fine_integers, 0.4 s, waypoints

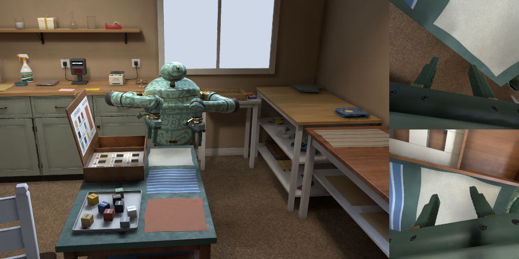R 571 -133 125, 2 -12 -99, -90 -44 4, 56. L 598 116 108, -1 0 -100, -90 -44 1, 56. Base. Camera 2429 -72 834, -94 9 -33, 9 100 1
57056,-13299,12508,25832,-16138,1253,5605,59817,11636,10776,26626,-16606,-129,5605,0,0,0

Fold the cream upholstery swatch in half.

66582,-14265,8624,21416,-21335,1770,4605,66449,6819,8004,22365,-22133,-44,4605,1,0,1
